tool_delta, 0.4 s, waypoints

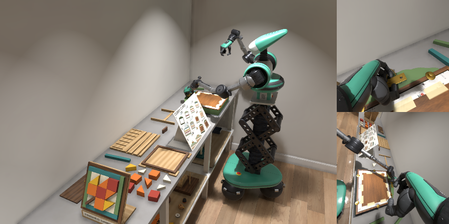R 510 640 2486, 1 100 0, -89 1 -45, 21, tips 17 22 107, 17 72 108, 6 43 75, -10 40 66, -21 39 59. L 198 1023 2496, 15 93 33, 89 2 -45, 10, tips 17 -29 107, 18 -63 108, 6 -45 65, -10 -42 58, -22 -41 52. Base. Camera 1089, 0 43 90, 100 0 0

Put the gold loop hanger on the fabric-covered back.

R500500500t500499500i500500500m500500499r500500500l500500500 L497501509500500500497t499499499i501504498m500501503r500501502l501501502 B500500500
